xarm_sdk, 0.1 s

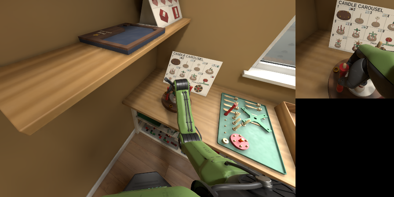R 659 -218 134, 27 31 -91, 76 -65 0, 4, tips 15 31 125, 16 57 126, 7 44 66, -10 41 59. Base. Camera 129 -8 642, 68 -6 -73, -9 -100 0
arm.set_servo_cartesian([658.5, -217.6, 134.1, 179.7, -24.4, 49.5])
arm.set_gripper_position(40)
arm.move_thumb(15.2, 31.2, 125.1)
arm.move_index(16.4, 56.9, 125.9)
arm.move_middle(6.6, 44.5, 66.2)
arm.move_ring(-10.0, 41.4, 59.3)
base.move(0.0, 0.0, 0.0)

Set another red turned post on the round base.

arm.set_servo_cartesian([658.6, -217.7, 130.5, 179.7, -24.7, 49.2])
arm.set_gripper_position(0)
arm.move_thumb(16.1, 39.8, 122.5)
arm.move_index(17.3, 50.0, 123.3)
arm.move_middle(6.6, 44.4, 66.0)
arm.move_ring(-9.9, 41.4, 59.2)
